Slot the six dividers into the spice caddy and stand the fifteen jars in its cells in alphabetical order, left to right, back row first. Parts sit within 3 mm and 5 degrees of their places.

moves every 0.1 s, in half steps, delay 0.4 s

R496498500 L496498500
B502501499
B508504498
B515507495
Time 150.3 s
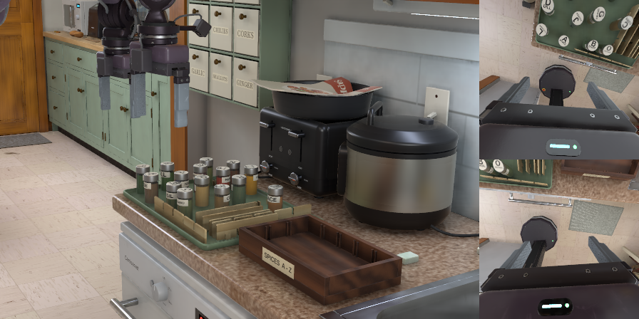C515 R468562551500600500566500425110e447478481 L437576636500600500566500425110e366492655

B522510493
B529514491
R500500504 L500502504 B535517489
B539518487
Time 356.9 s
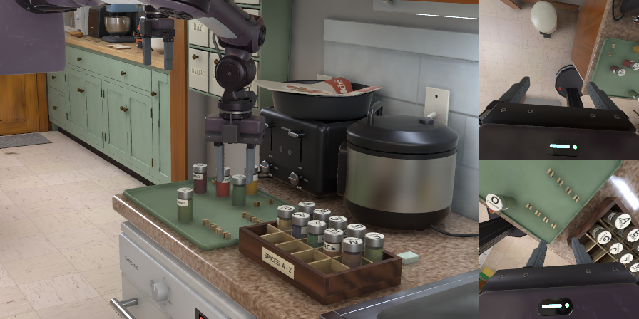C515 R499600591500600499597500476048e480504525 L447562729500600500555500417110e375473731

R451520548
R455528541
R468532529
R481532517
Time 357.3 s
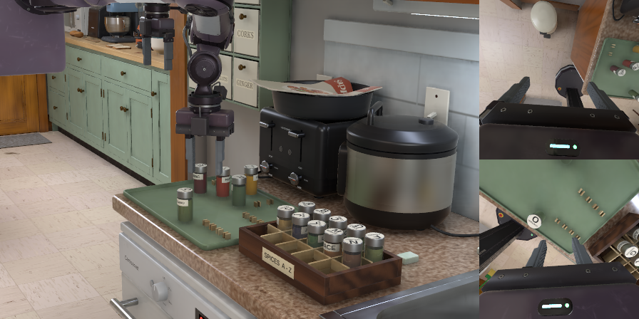C515 R484601606500600500597500476048e488503538 L447562729500600500555500417110e375473731

R492520505
hold
hold
R498498499
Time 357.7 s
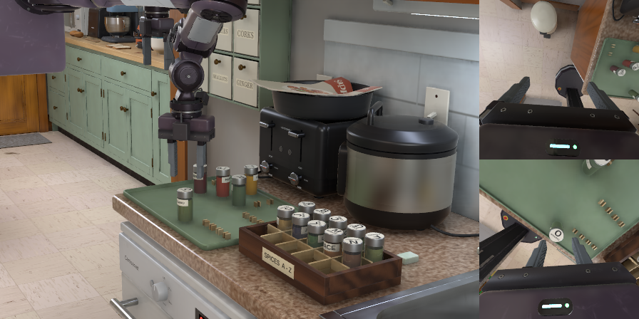C515 R475607616500600500597500476048e493507551 L447562729500600500555500417110e375473731

R498502499
R499520497
R499538496
R499542497
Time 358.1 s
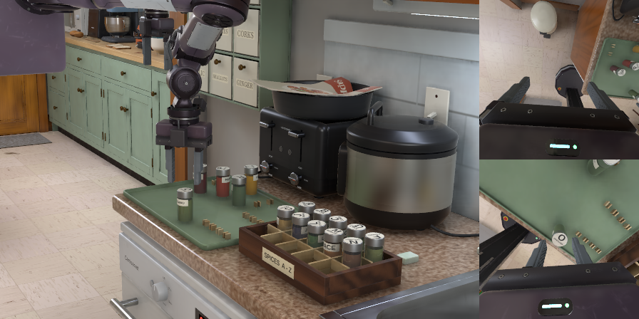C515 R474609616500600500597500476048e493509553 L447562729500600500555500417110e375473731

R499536497e502510518
R496520499e502504511
R498504499
hold
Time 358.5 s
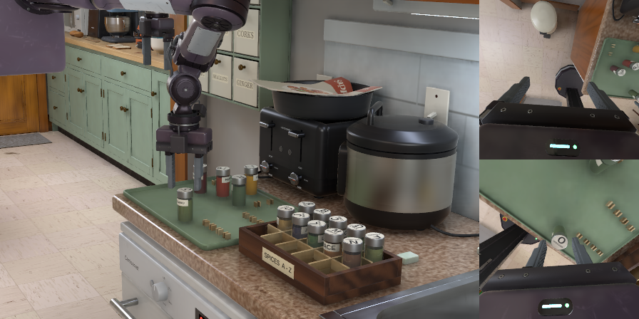C515 R474614616500600500597500476048e493511553 L447562729500600500555500417110e375473731

R499498497500500500474
hold
R498500499
hold
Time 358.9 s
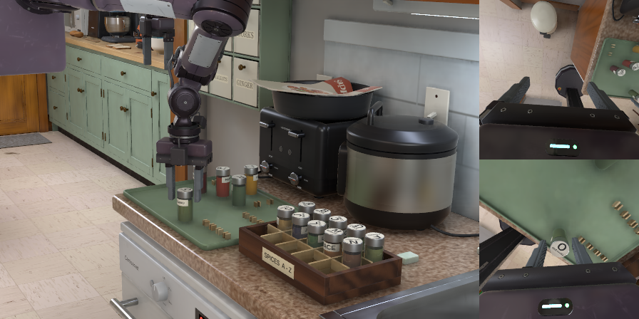C515 R474619616500600500597500476048e494513555 L447562729500600500555500417110e375473731

hold
hold
hold
hold
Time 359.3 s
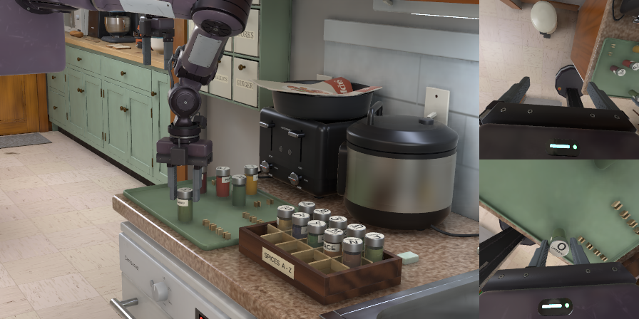C515 R474619616500600500597500476034e494513555 L447562729500600500555500417110e375473731

hold
hold
R499500497
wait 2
R499478497
R499454496
R505430491
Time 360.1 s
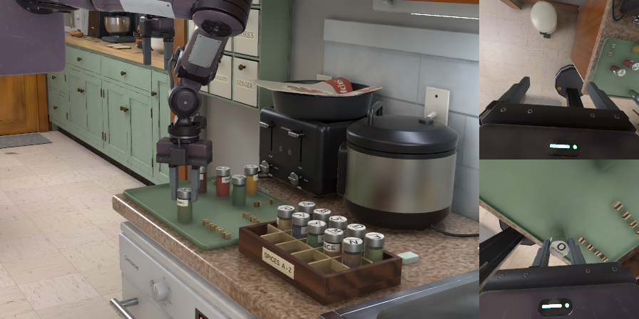C515 R474619616500600500597500476033e494513555 L447562729500600500555500417110e375473731

R512416483
R530424464
R550444446
R563466433e465482426
